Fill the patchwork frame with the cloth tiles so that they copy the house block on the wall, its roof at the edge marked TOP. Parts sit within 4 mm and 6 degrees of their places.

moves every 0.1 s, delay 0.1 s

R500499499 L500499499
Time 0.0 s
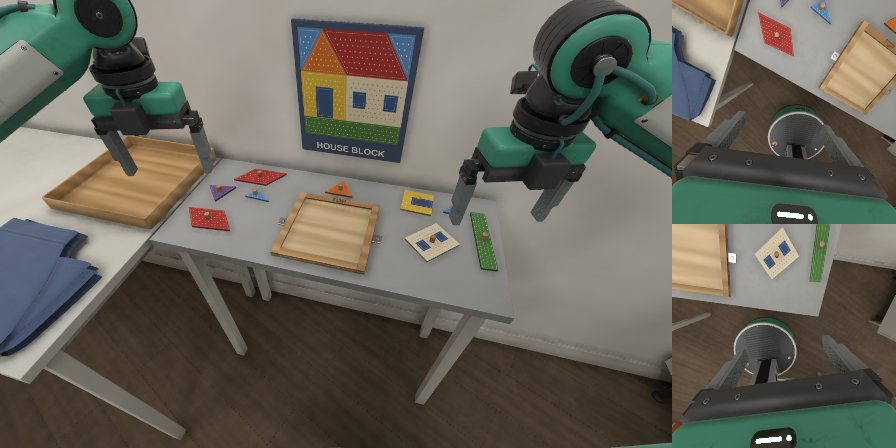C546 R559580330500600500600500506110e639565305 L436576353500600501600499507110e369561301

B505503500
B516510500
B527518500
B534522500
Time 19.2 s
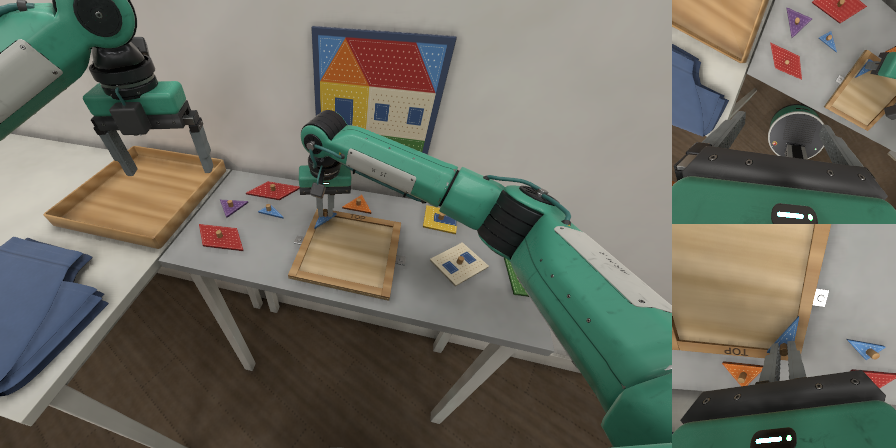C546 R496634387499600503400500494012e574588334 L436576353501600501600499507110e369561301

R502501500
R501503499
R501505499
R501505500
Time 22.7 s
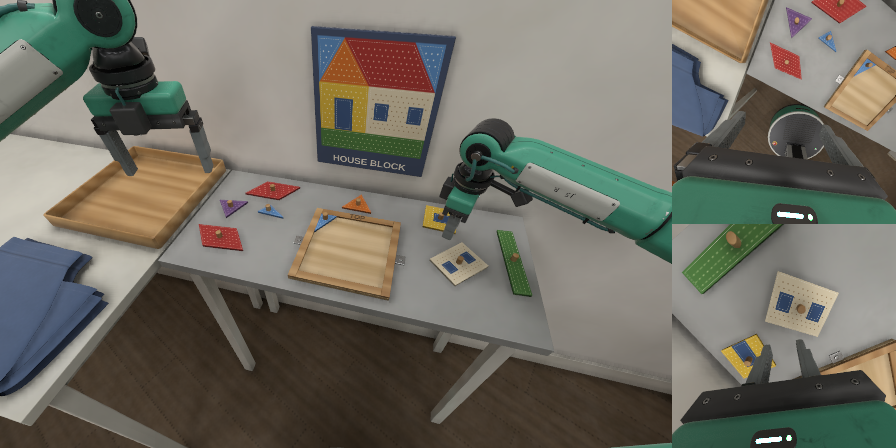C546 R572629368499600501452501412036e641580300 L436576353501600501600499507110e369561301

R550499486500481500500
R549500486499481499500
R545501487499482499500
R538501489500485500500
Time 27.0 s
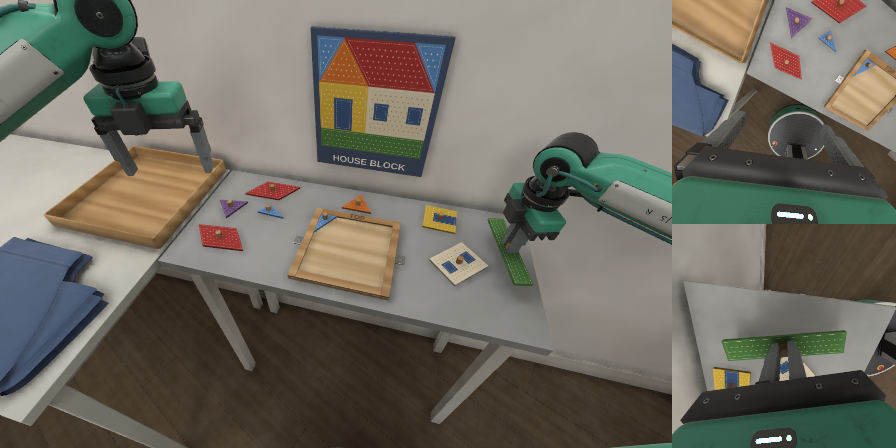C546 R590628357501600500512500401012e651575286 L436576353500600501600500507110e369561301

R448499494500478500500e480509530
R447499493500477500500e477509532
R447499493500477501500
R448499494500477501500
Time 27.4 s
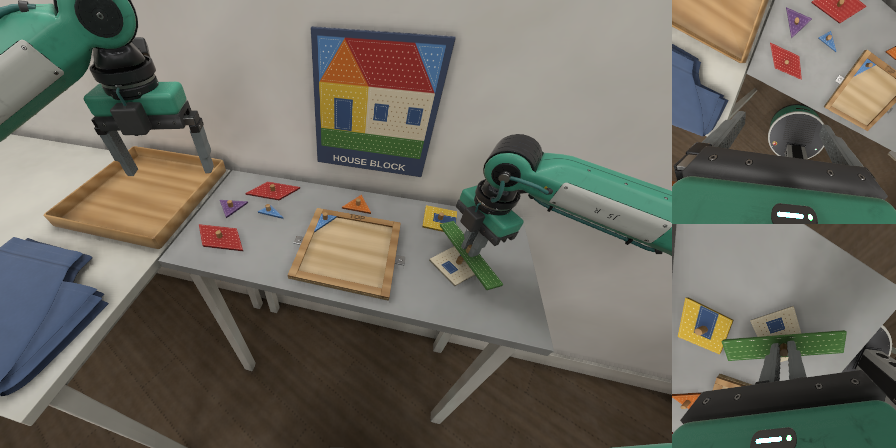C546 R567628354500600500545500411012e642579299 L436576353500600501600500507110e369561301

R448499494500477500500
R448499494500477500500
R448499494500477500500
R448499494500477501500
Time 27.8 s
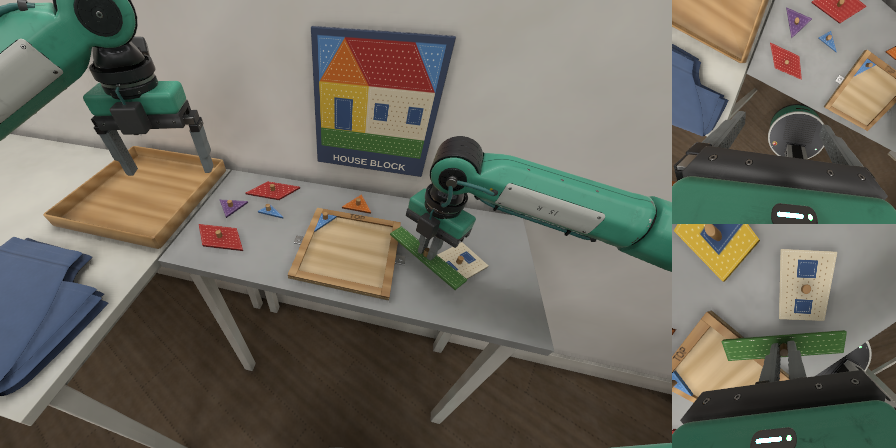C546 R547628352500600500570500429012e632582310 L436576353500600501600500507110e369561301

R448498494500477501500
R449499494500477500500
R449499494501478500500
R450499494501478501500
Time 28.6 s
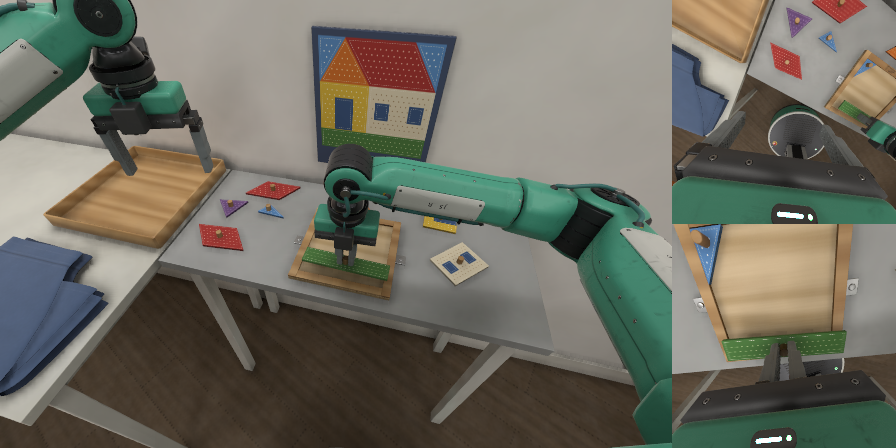C546 R506630348501600500599499484012e597585330 L436576353501600501600499507110e370561301

R499510498
R501505499
R501502499
hold
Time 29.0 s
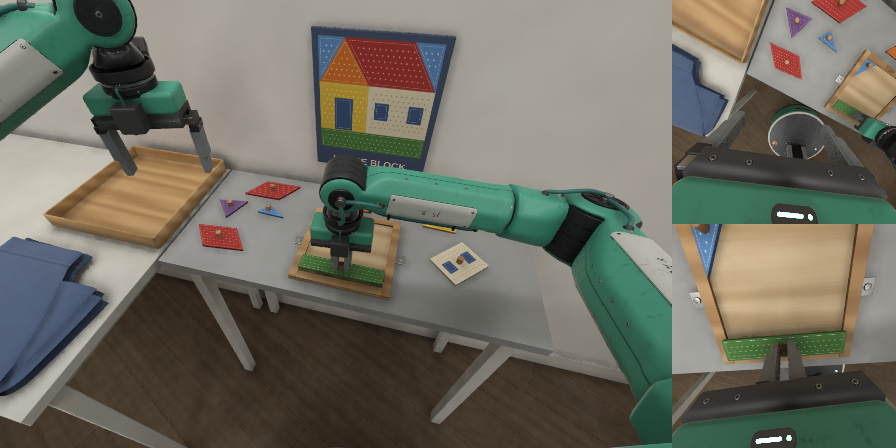C546 R505634348500600500599500485012e597587330 L436576353501600501600499507110e369561301

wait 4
R501499500
R502499500
hold
hold
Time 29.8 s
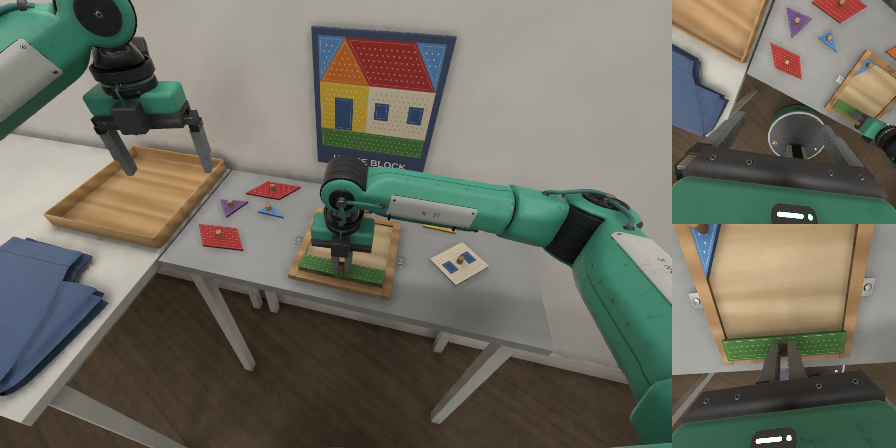C546 R506634348500600500599500485012e597587330 L436576353501600501600499507110e369561301

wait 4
R500500499
R500501500
R500503500
R500504499
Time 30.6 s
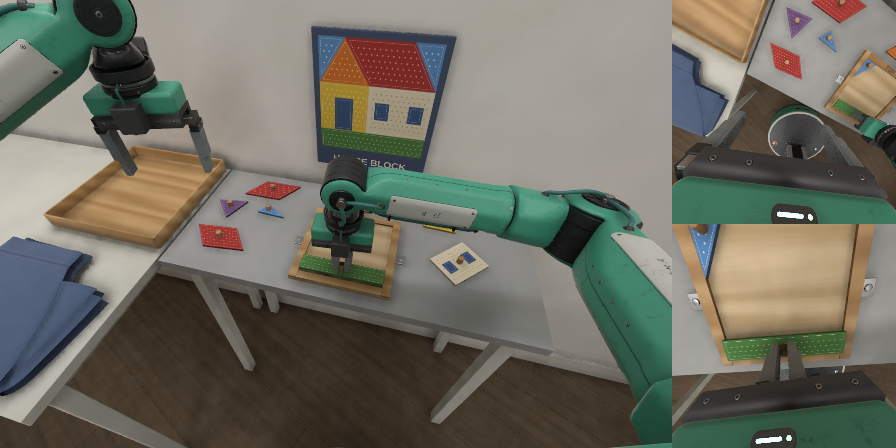C546 R505635348500600500599500485012e597587330 L436576353501600501600499507110e369561301

R500504499
R501504499
R501503498
R500501498
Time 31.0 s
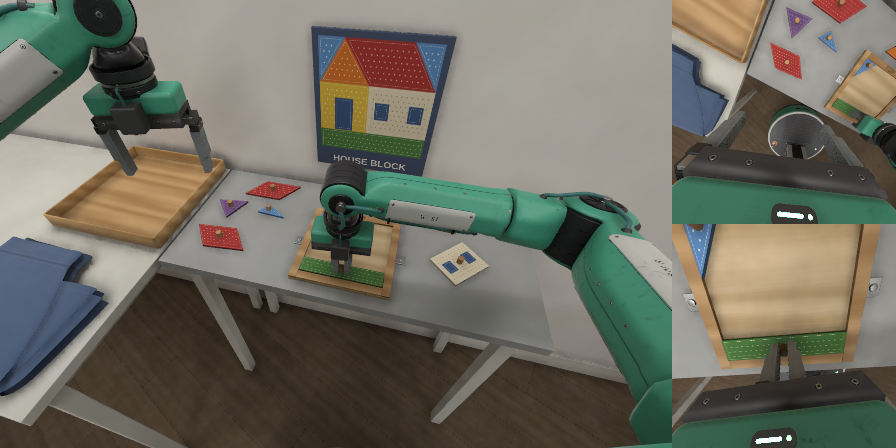C546 R505637348500600500599500485012e597588329 L436576353501600501600499507110e369561301

R500500498
hold
R500500499500500500500
hold
R501500499500500500514
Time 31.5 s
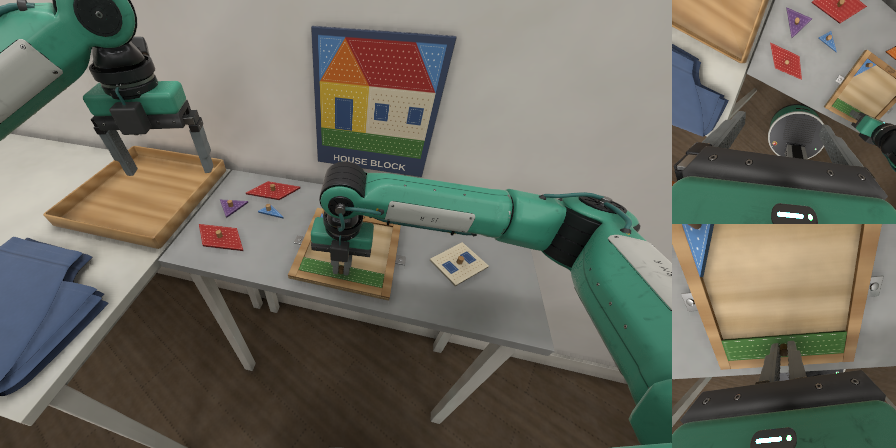C546 R505637348500600500599500485012e596588329 L436576353501600501600499507110e369561301

hold
hold
R500499499
hold
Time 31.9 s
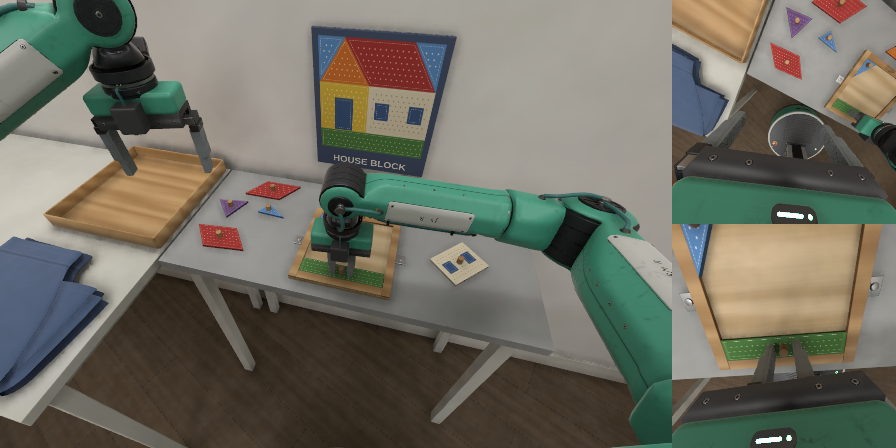C546 R505637348500600500599500485026e596588329 L436576353501600501600499507110e369561301

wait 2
R501495499
R501490499500500500510
R504483500
R509479500
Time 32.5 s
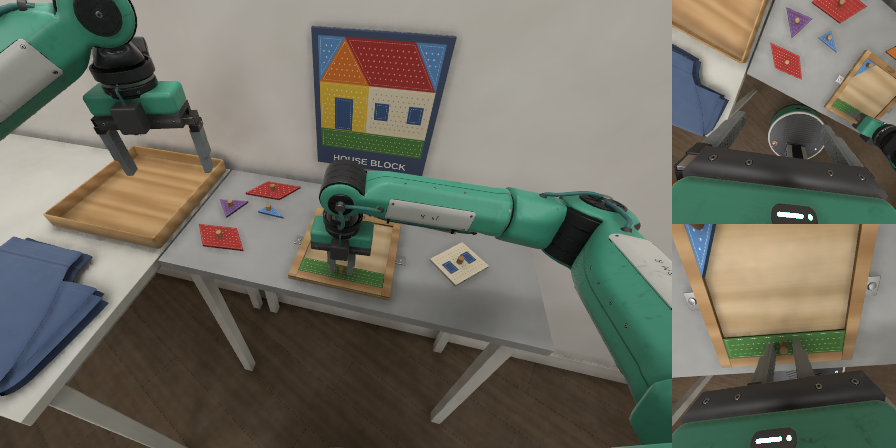C546 R505634348500600500599500485036e597586330 L436576353501600501600499507110e369561301

R521483502501498500500
R534492504500496500500
R545498505500495500500
R551499506500494500500
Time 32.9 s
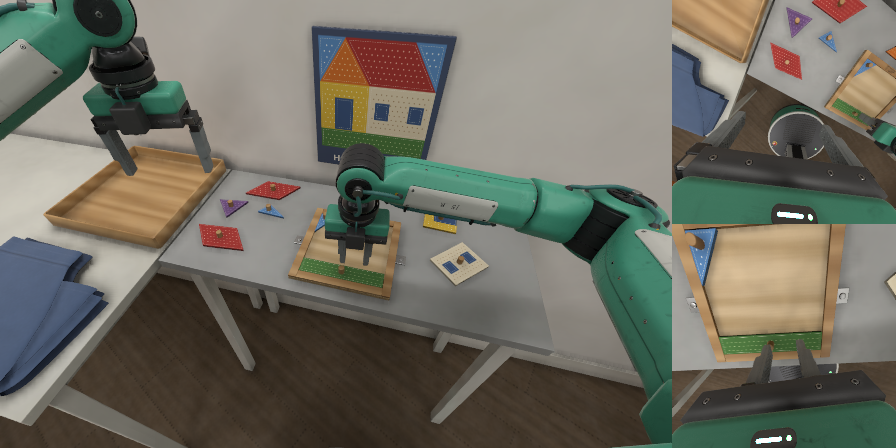C546 R514629349500600500599500488036e605583328 L436576353501600501600499507110e370561301

R553499506500494500500
R553499506500495500500
R552499506500495500500
R552499506500494500500
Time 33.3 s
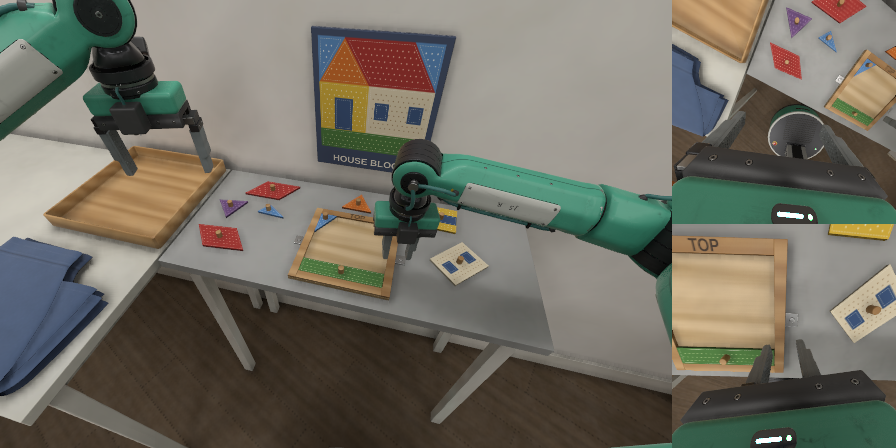C546 R540629353500600501600500497036e627580314 L436576353501600501600499507110e369561301

R553500506500494500500
R552500506500495500500
R547500506500495500500
R540501505500495500500
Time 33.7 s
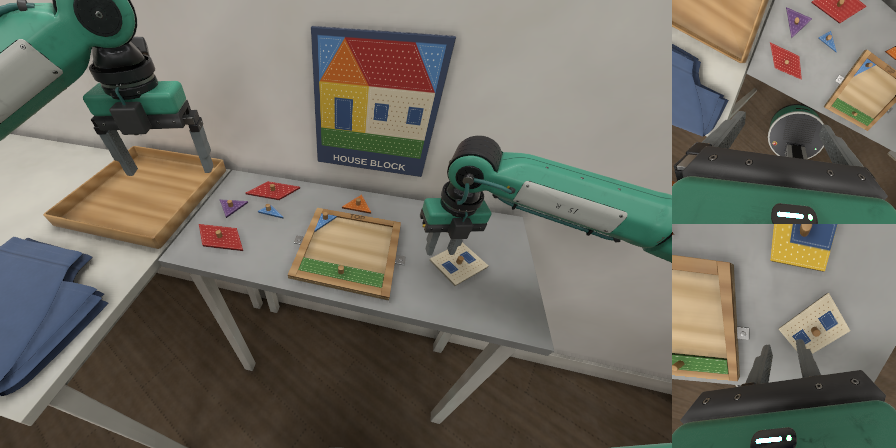C546 R560629355499600500600501505036e638578304 L436576353501600501600499507110e369561301

R527502503
R514501501500499499500
R505500500
hold
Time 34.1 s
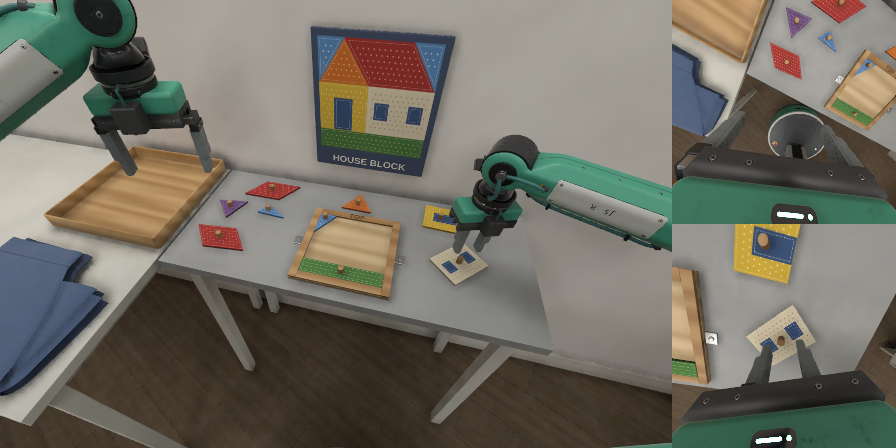C546 R573630357500600500599500510036e645576297 L436576353500600501600499507110e369561301

hold
hold
R500499499
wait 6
R499499499
hold
hold
hold
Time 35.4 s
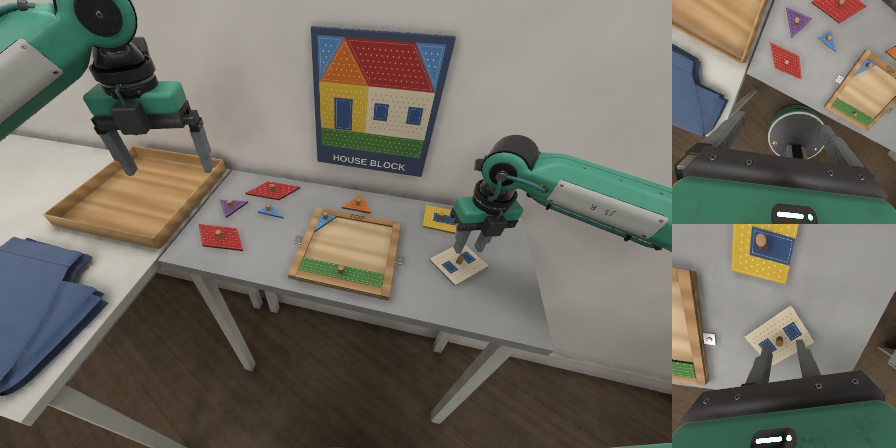C546 R573630357500600500599500510036e645576297 L436576353500600501600499507110e369561301

R495503497
R492507496
R494514497
R498519498
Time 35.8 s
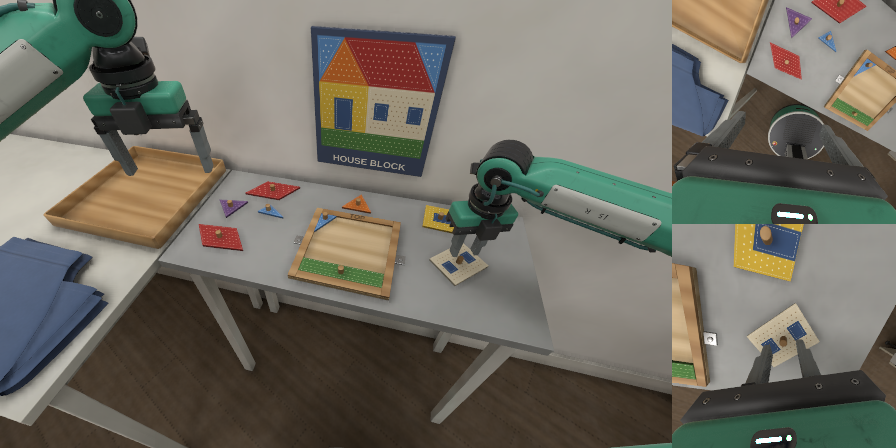C546 R571634356500600500599500510036e644578298 L436576353501600501600499507110e369561301

R500516499e500502500
R500510499e499501501
hold
hold
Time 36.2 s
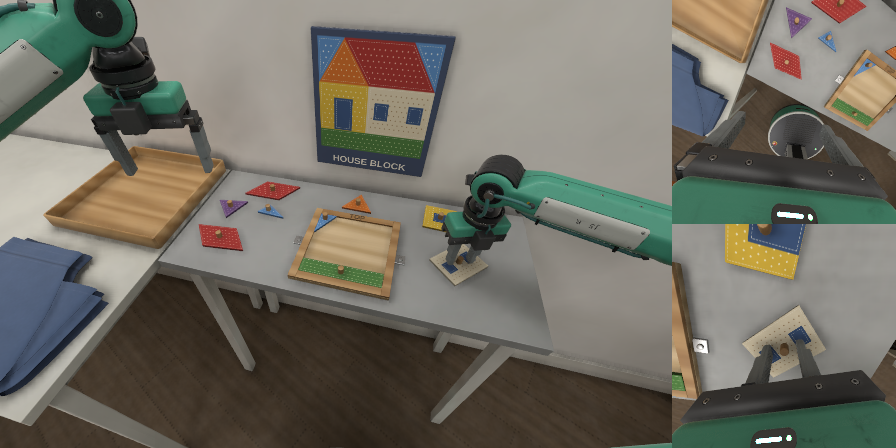C546 R571639356500600500599500510036e643579298 L436576353500600501600499507110e369561301

hold
R500499499501500500464
hold
R500499499500500500500
hold
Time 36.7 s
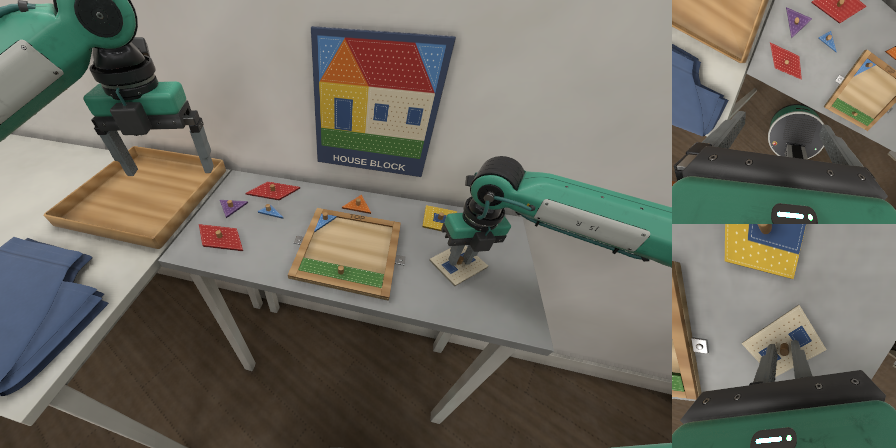C546 R571639356500600501599500510012e644579297 L436576353500600501600499507110e369561301

hold
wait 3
R500495500
R500489500
R498480499
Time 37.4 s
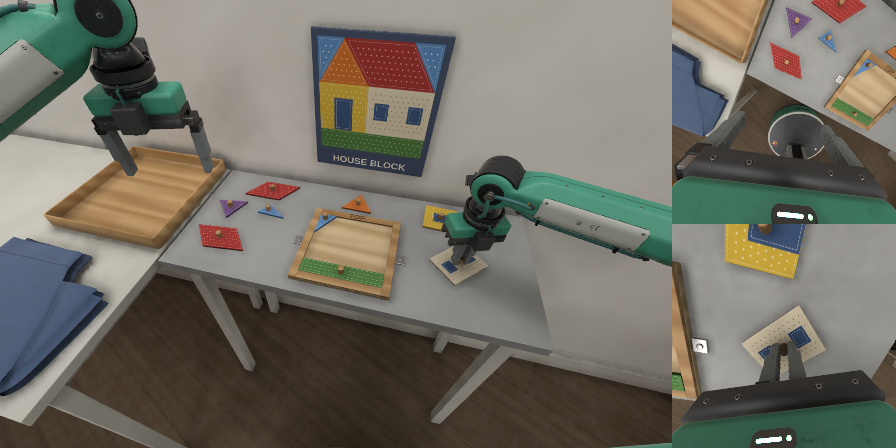C546 R571638356500600500599500510012e644578297 L436576353500600501600499507110e369561301

R494474499500502500500
R482478500500508500500
R469487501500513500500
R457494503499517500500
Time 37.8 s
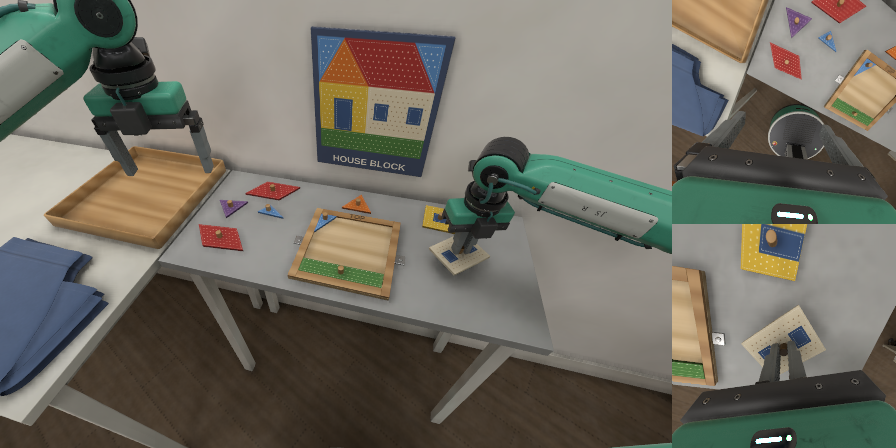C546 R565629357500600501600500502012e640577303 L436576353500600501600500507110e369561301

R450498504499521500500
R447499503500522500500
R447499502501522500500
R447499503500522500500
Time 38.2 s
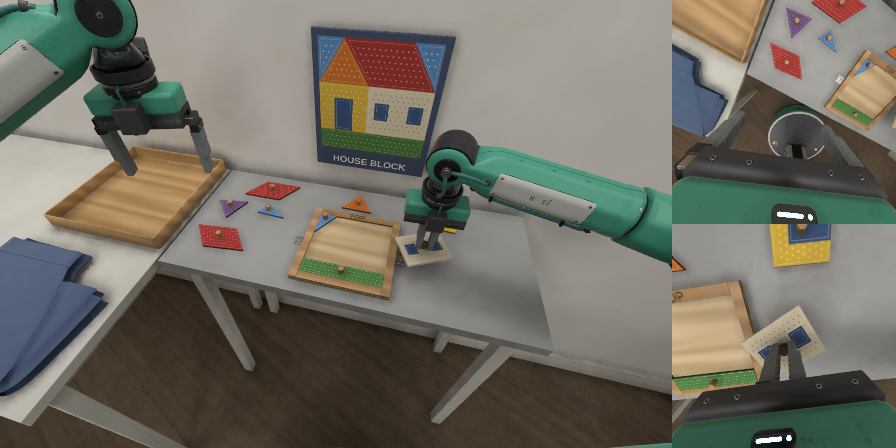C546 R543628358500600500596500471012e624581317 L436576353500600500600500507110e369561301

R448499503500522500500
R455501503500519500500
R464504502500515500500
R479510500501509501500
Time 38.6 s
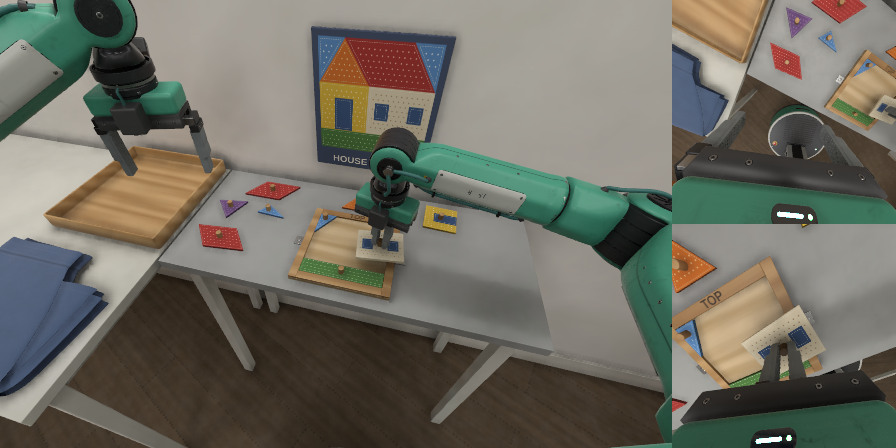C546 R522629360501600499582499443012e607584326 L436576353501600501600499507110e369561301

R491513499501504501500
R498510499
R500506500
R501503499500500500500
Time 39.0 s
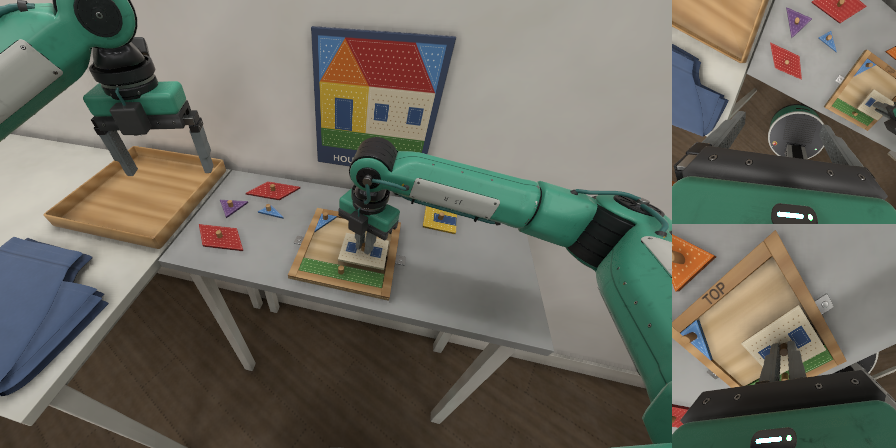C546 R518633360500600500579500438012e605586327 L436576353501600501600499507110e369561301

hold
hold
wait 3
R501499500
hold
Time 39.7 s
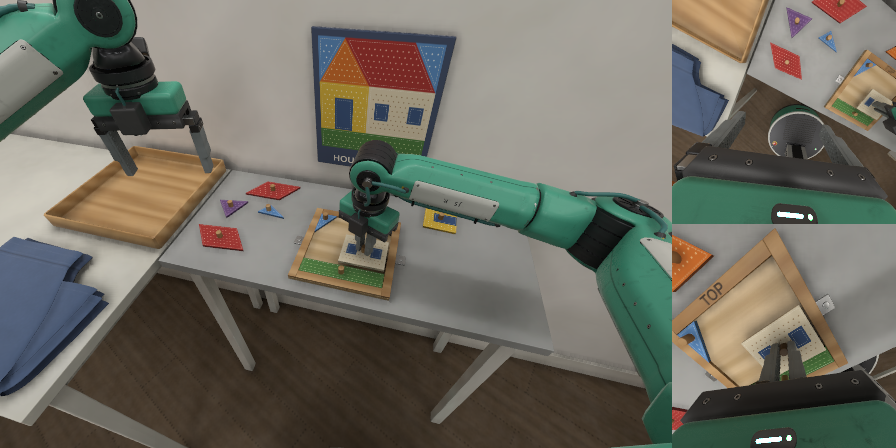C546 R518634360500600500579500438012e605586326 L436576353501600501600499507110e369561301

R501499499
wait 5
R501500499
R501501498
R501502498
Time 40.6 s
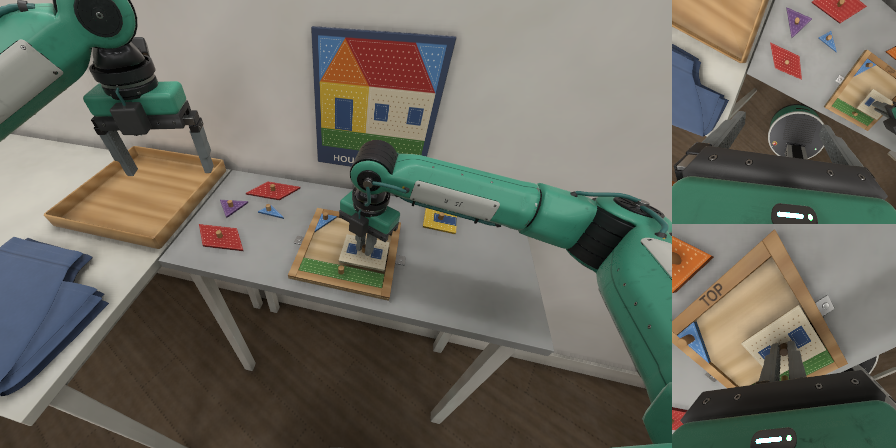C546 R519634360500600500579500438012e605587326 L436576353501600501600499507110e369561301

R500503499
R500504499
R501503499
R501502499
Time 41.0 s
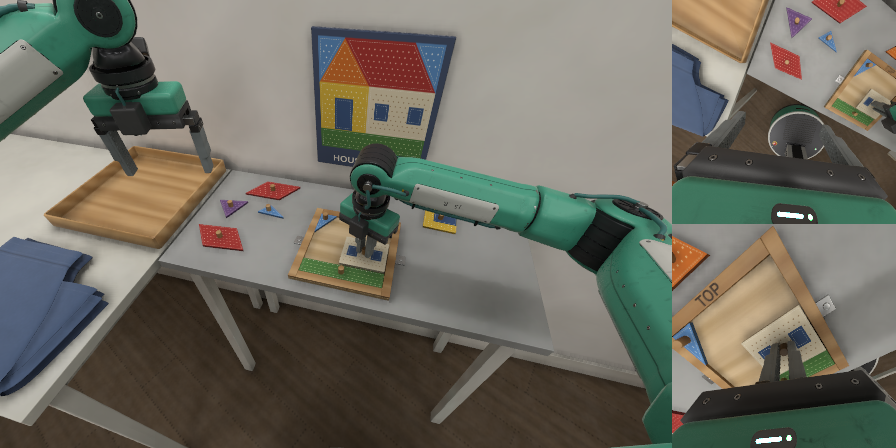C546 R518636360500600500579500438012e605587326 L436576353501600501600499507110e369561301

R501501498
hold
R501499499500501500500
hold
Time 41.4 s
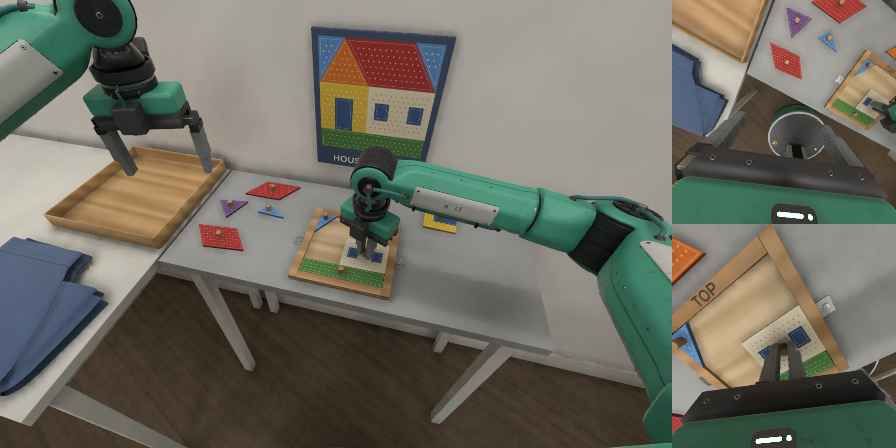C546 R519637359500600500579500438012e606588326 L436576353501600501600499507110e369561301

hold
R500500499500500500515
R500500499500500500514
hold
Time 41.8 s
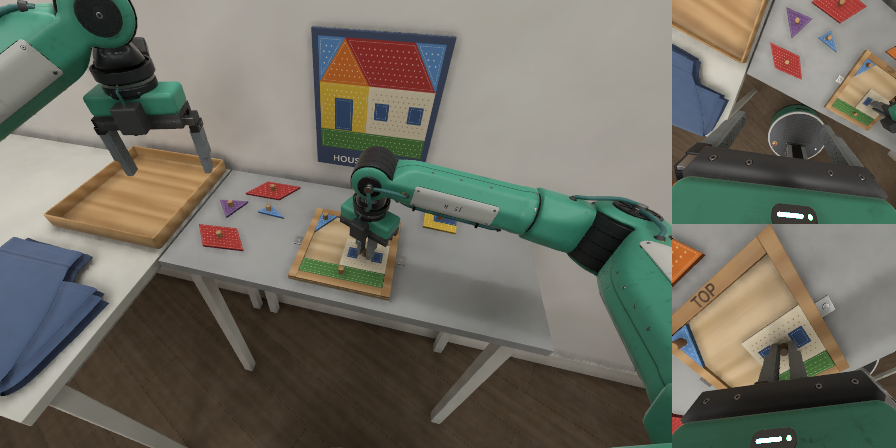C546 R519637359500600500578500438027e606588326 L436576353501600501600499507110e369561301

hold
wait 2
R501495499
R501490499
R502484500500499500500
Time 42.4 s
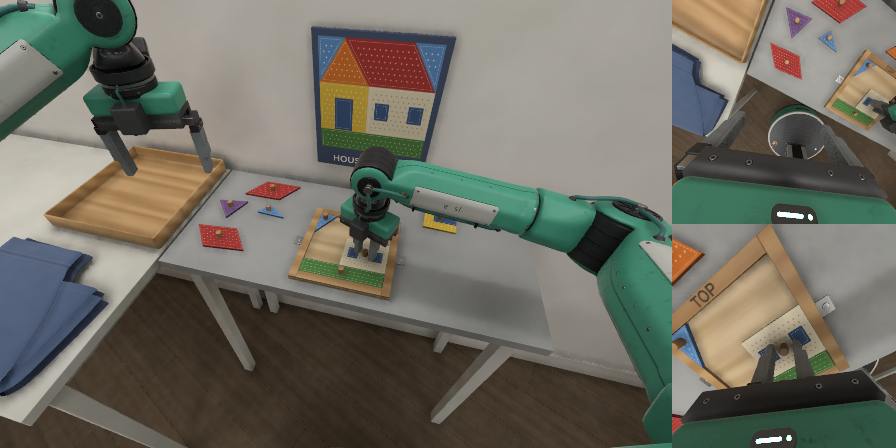C546 R519636359500600500578500438026e606587326 L436576353501600501600499507110e369561301

R504480501500498500510
R512484506500494500500
R521491513500489500500
R532496519500484500500
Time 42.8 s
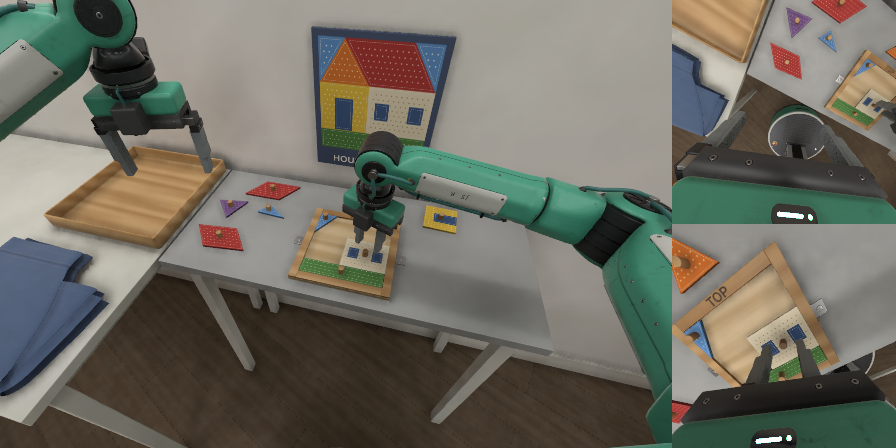C546 R521630361500600500581500441036e607584326 L436576353501600501600499507110e369561301

R539499523501480500500
R542499525501478501500
R543499526500477500500
R543499526500477500500
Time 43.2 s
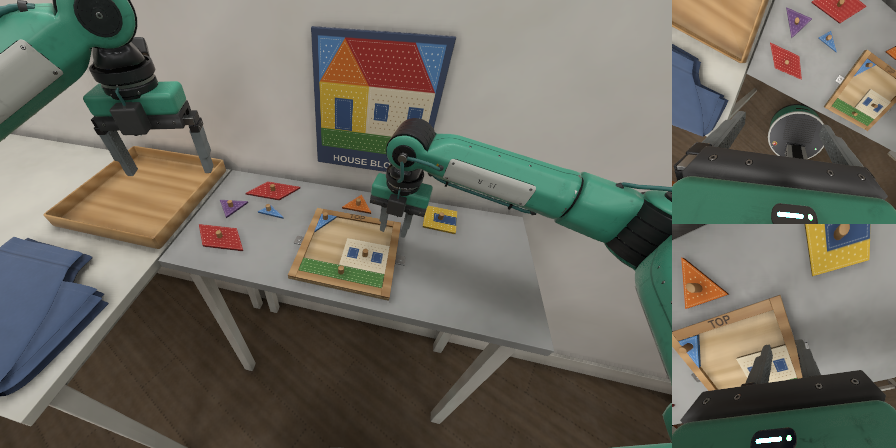C546 R539629372500600500596500471036e619580321 L436576353501600501600499507110e369561301

R543499526501478500500
R543499526501478500500
R542500525500478500500
R538501523501480500500
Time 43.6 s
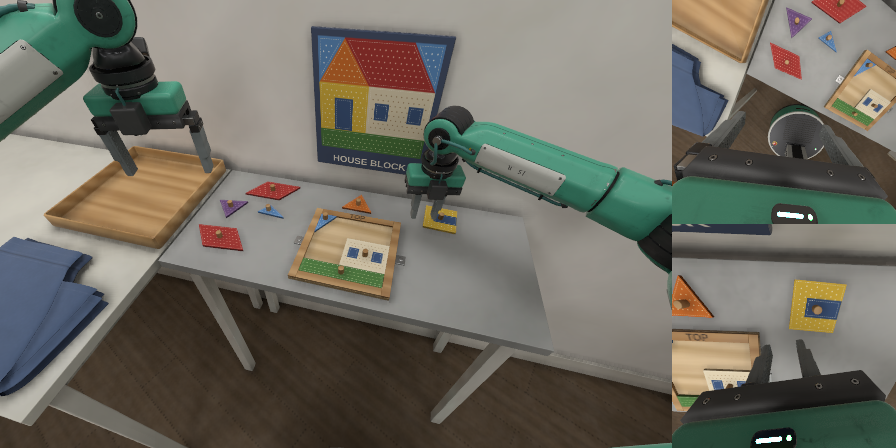C546 R558629384499600500600501505036e625577317 L436576353501600501600499507110e369561301

R532501519501483500500
R521501512501488499500
R511501506501494499500
R504500502500498500500
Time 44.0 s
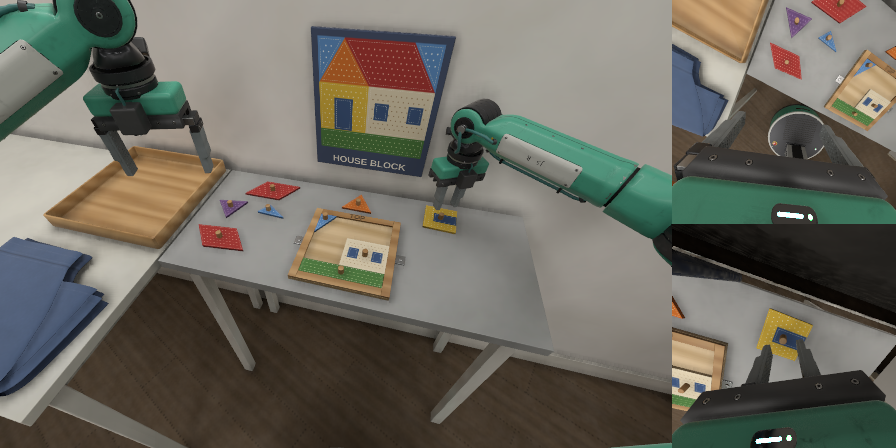C546 R570630391500600500596500527036e626576316 L436576353500600501600499507110e369561301

hold
hold
hold
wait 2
R499499499
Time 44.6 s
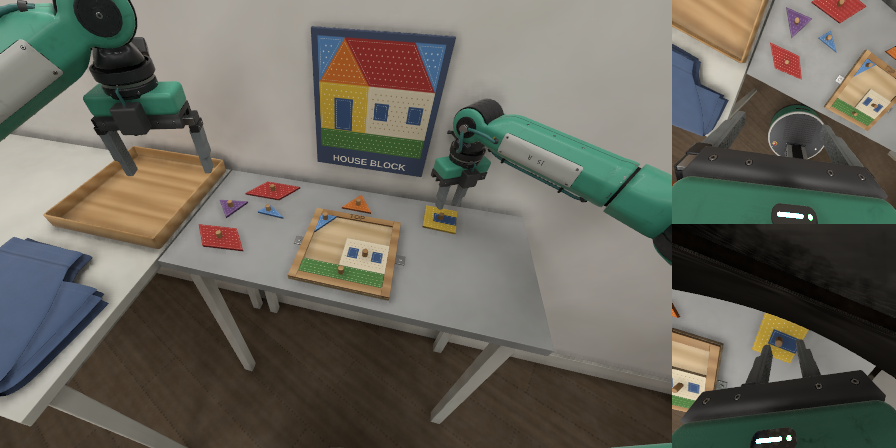C546 R571630392499600500596501528036e626576316 L436576353501600501600499507110e369561301

R498499499
hold
hold
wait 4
R498502496
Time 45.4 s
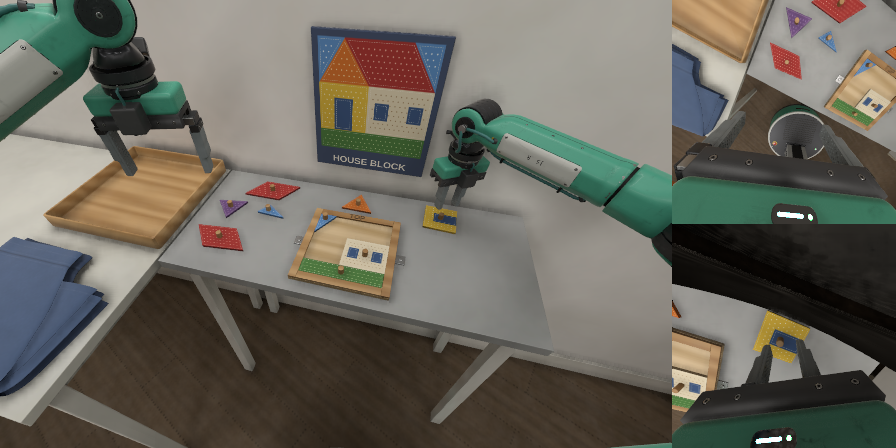C546 R570630392499600500596501528036e626576316 L436576353501600501600499507110e369561301

R496507494501500499500
R496514495
R498519498
R500516499
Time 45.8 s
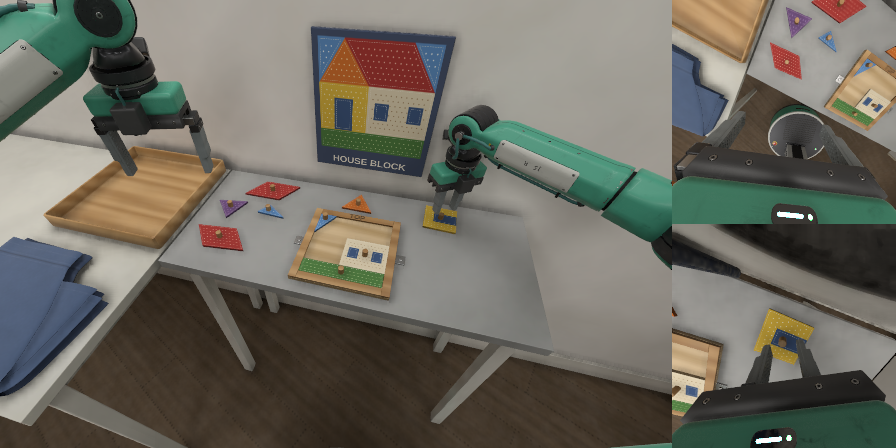C546 R569634390500600501596499528036e626578316 L436576353501600501600499507110e369561301

R500510499
hold
hold
R500499499500500500464
